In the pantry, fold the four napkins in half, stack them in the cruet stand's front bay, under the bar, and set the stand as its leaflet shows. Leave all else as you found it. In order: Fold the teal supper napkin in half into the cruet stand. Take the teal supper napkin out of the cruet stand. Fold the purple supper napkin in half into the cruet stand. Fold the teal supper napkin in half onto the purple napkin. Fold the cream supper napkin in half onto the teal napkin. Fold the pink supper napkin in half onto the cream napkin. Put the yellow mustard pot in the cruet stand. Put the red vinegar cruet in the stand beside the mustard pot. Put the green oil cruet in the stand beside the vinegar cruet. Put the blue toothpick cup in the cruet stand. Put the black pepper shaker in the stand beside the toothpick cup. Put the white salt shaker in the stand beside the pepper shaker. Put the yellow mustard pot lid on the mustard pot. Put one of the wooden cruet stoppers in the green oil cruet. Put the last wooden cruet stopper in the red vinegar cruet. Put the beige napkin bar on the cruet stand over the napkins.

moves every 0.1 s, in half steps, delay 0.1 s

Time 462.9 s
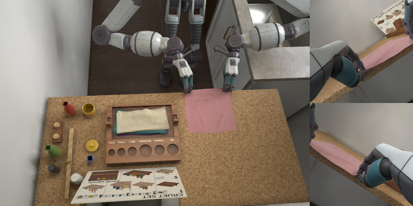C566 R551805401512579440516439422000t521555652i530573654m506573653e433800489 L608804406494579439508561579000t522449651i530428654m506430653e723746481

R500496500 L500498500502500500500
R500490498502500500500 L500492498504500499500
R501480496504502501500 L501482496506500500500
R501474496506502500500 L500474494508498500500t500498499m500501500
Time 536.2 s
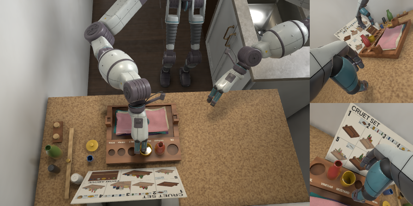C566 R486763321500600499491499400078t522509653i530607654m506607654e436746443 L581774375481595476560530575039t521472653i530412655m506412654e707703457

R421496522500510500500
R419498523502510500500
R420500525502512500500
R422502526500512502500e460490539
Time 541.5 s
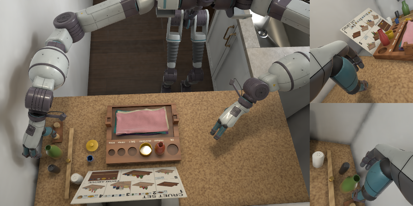C566 R386765313500600499445499416078t522509653i530607654m506607654e403737447 L581774334481595477560530574039t521472653i530412655m506412654e708702415

R505516497
R505526497500498502500
R503534497
R504538499
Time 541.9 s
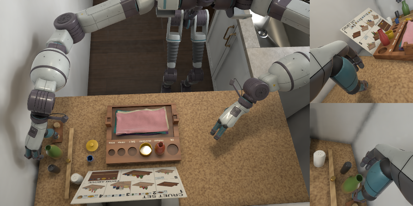C566 R387770312499600500446499416078t522509653i530607654m506607654e404739447 L581774334481595477560530574039t521472653i530412655m506412654e708702415

R502536500
R500536500
R500534500
R500534500
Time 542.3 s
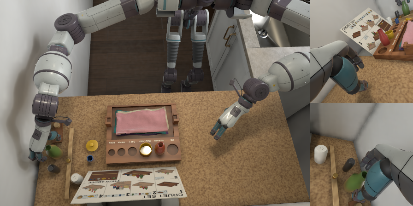C566 R387777312499600499446499416078t522509653i530607654m506607654e404740448 L581774334481595477560530574039t521472653i530412655m506412654e708702415

R500536500
R500532500
R500524502
R500516502
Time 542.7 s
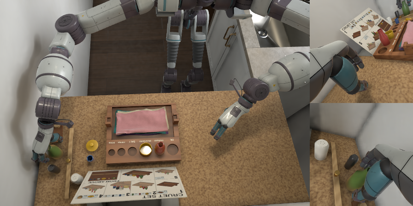C566 R387784312499600500446499416078t522509653i530607654m506607654e404742449 L581774334481595477560530574039t521472653i530412655m506412654e708702415

R500510500
hold
hold
hold
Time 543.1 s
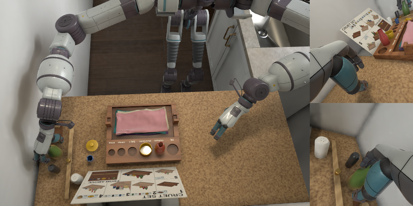C566 R387786312499600499446499416078t522509653i530607654m506607654e404742449 L581774334481595477560530574039t521472653i530412655m506412654e708702415

Rt500504500i500496500m500497500
Rt500505500i500494500m500495500
Rt500505500i500494500
Rt500505500i500494500m500495500
Ri500495500m500495500
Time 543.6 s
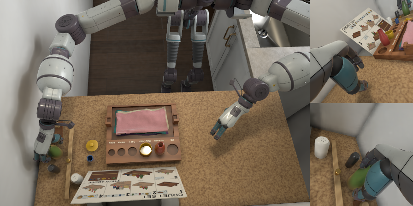C566 R387786312499600499446499416068t522514653i530601654m506603654e404742449 L581774334481595477560530574039t521472653i530412655m506412654e708702415

Rt500504500i500495500m500495500
Rt499504500i500495500m500495500
Rt499504500i500495500m500495500
Rt500504500i500501500m500495500
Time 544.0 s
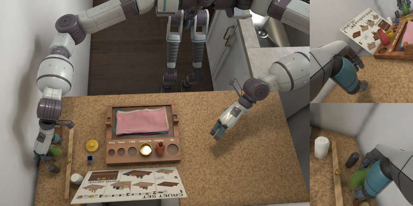C566 R387786312499600499446499416057t521518653i530595654m506597654e404742449 L581774334481595477560530574039t521472653i530412655m506412654e708702415

Rt500504500m500495500
Rt500504500m500501500
Rt500504500
Rt500504500m500502500
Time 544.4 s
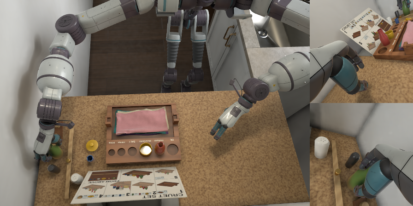C566 R387786312499600499446499416052t521523653i530597654m506594654e404742449 L581774334481595477560530574039t521472653i530412655m506412654e708702415

Rt500504500
Rt500504500
Rt500504500
Rt500502500i500498500m500498500
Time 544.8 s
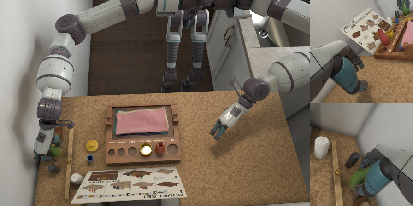C566 R387786312499600499446499416049t522527653i530597654m506596655e404742449 L581774334481595477560530574039t521472653i530412655m506412654e708702415

R500500500t500508498i500493499m500496499
Rt501514497i500489499m500493499
Rt501516496m500493498
Rt501516497i499490499m500492499
Ri499490499
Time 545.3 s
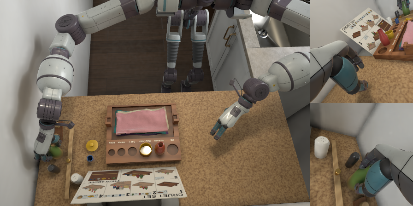C566 R387786312499600499446499416045t522529653i530594654m506595654e404742449 L581774334481595477560530574039t521472653i530412655m506412654e708702415

hold
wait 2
R500492500500502500500
R500482502
R502466501
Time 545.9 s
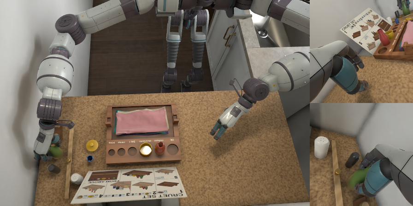C566 R387785312499600499445499416045t522528653i530594655m505594655e404742449 L581774334481595477560530574039t521472653i530412655m506412654e708702415

R504454501
R513438503500498498500e498480499
R524430504500496500500e497478503
R537428507500492500500
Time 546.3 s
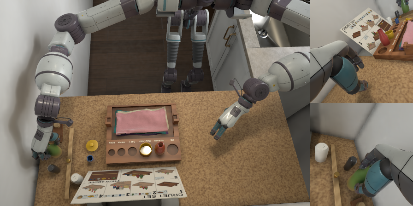C566 R389775313500600499446499416045t522528653i530594655m505594655e403739449 L581774334481595477560530574039t521472653i530412655m506412654e708702415

R547436507500490500500
R553442505500488500500
R559448506500488500500
R566458506500488500500
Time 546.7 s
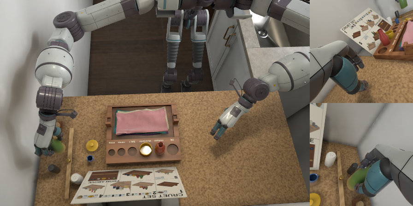C566 R399762314499600498452498412045t522528653i530594655m505594655e403737448 L581774334481595477560530574039t521472653i530412655m506412654e708702415

R569464505502488500500
R573468504502488500500
R575472504500488500500
R576478506500488500500e504498491
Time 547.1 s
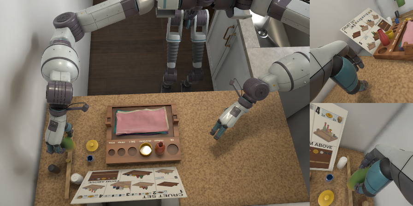C566 R414755315499600499460498408045t522528653i530594655m505594655e404737446 L581774334481595477560530574039t521472653i530412655m506412654e708702415

R576480506501488498500e506496484
R576480506501490498500e508498482
R577482503500490500500e509500479
R577486503500490500500
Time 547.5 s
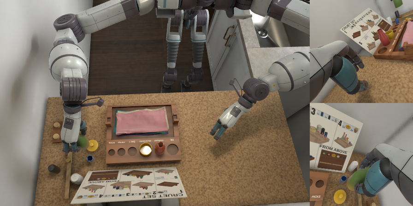C566 R430751315500600499467499406045t522528653i530594655m505594655e405736443 L581774334481595477560530574039t521472653i530412655m506412654e708702415

R578486505502488500500
R578486505501488498500
R577488503500490498500
R577490503500490500500
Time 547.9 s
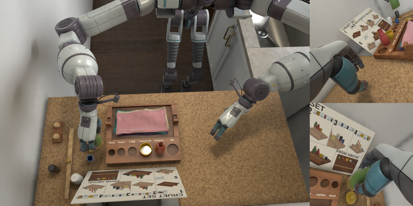C566 R447748316500600499475499403045t522528653i530594655m505594655e408738437 L581774334481595477560530574039t521472653i530412655m506412654e708702415

R577488503500490500500
R579488503500490500500t500516496
R579490503500492500500e520502466
R577490503502492500500e520500466
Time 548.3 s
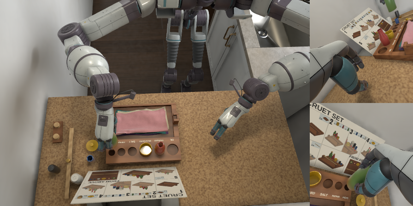C566 R463746316500600498482498402045t521528653i530594655m505594655e412739430 L581774334481595477560530574039t521472653i530412655m506412654e708702415

R577490503502490500500
R579490503500490500500
R579490503500492500500
R579490503500492498500
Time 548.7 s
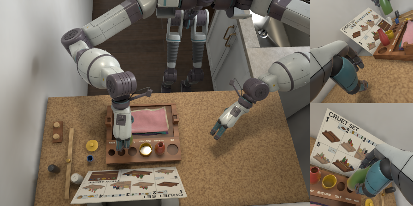C566 R479744317500600499488499401045t521528653i530594655m505594655e418740422 L581774334481595477560530574039t521472653i530412655m506412654e708702415

R578492505500492498500
R577494503500492500500e531500461
R579494503500492500500e535498458
R579494503500492500500e537500458
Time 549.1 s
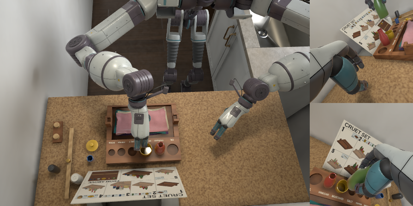C566 R496743317500600499493499400045t521528653i530594655m505594655e424740414 L581774334481595477560530574039t521472653i530412655m506412654e708702415

R579496503500494500500e541502457
R579496503500494500500e541502459
R577500503500494500500e542502461
R577510501500494500500e540506463
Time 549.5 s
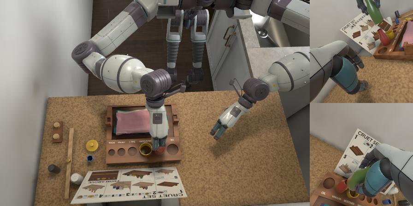C566 R512742317500600499498499400045t521528653i530594655m505594655e433741405 L581774334481595477560530574039t521472653i530412655m506412654e708702415

R572520498500494500500
R557538498
R540554496500498498500
R520570499t500516497i500490498m501492497
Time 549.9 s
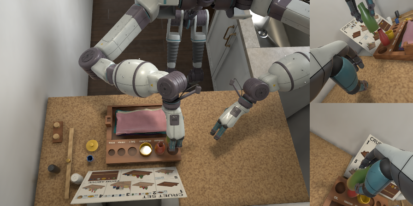C566 R526748317500600499501499400045t521528653i530594655m505594655e439745400 L581774334481595477560530574039t521472653i530412655m506412654e708702415

R506576500
R500578500
R500576500e490530519
R500564500e490522517
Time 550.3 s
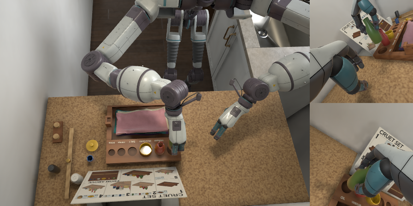C566 R528764316500600499502499400045t521528653i530593654m506594654e438753404 L581774334481595477560530574039t521472653i530412655m506412654e708702415

R500550500
R500536500
R500522500
R500510500
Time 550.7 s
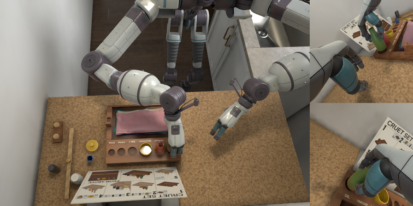C566 R528774316500600498502498400045t521528653i530593654m506594654e437756406 L581774334481595477560530574039t521472653i530412655m506412654e708702415

hold
hold
hold
R500500500
R501502498t502517497m500494499
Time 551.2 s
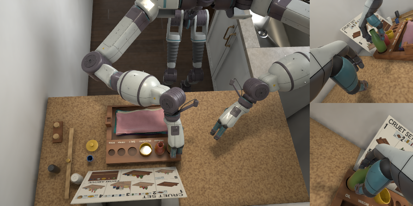C566 R528775316500600498502498400045t521528653i530593654m506594654e437757406 L581774334481595477560530574039t521472653i530412655m506412654e708702415

R503504495
R503506497
R502506500
R500506500
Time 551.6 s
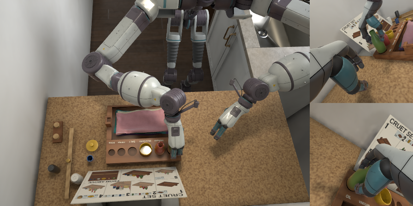C566 R528777316500600499502499400045t521528653i530593654m506594654e438757406 L581774334481595477560530574039t521472653i530412655m506412654e708702415

R498506500
R498508500
R500506500
R500506500
